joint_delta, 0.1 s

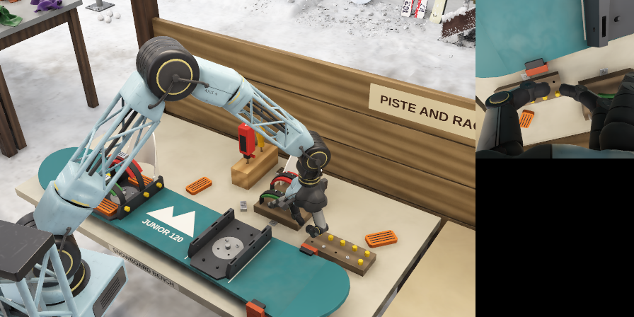R joints 41 40 -7 98 11 44 -110, 549 -480 103, 3 6 -100, 57 82 6, 15, tips 0 -20 158, 30 124 158, 0 18 160, -30 123 159. Torso joints 545. Base. Camera -652 -810 1239, 75 33 -58, 36 -93 -6

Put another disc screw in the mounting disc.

R529548523442472507387501t500500500i500501499m500500500r500502498 B500500500
